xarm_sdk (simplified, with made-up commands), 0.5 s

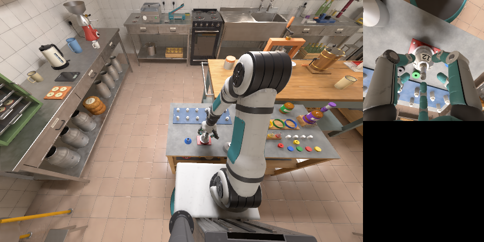R 445 15 123, 0 0 -100, 52 85 0, 67, tips 0 -41 146, 39 -13 146, 25 34 147, -25 34 146, -40 -13 147. Base. Camera 14 189 929, 55 2 -83, 3 -100 0
arm.set_servo_cartesian([444.8, 15.4, 123.0, -180.0, 0.0, 148.4])
arm.set_gripper_position(363)
arm.move_thumb(0.0, -41.4, 146.1)
arm.move_index(39.3, -12.6, 146.3)
arm.move_middle(24.7, 33.7, 146.8)
arm.move_ring(-24.7, 33.9, 146.3)
arm.move_little(-39.8, -13.0, 146.7)
base.move(0.0, 0.0, 0.0)

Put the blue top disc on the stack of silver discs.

arm.set_servo_cartesian([440.0, 95.7, 128.7, -179.9, -0.1, 148.4])
arm.set_gripper_position(254)
arm.move_thumb(0.0, -31.7, 146.1)
arm.move_index(29.7, -9.9, 146.3)
arm.move_middle(18.0, 24.3, 146.9)
arm.move_ring(-18.6, 25.1, 146.3)
arm.move_little(-29.8, -9.6, 146.7)
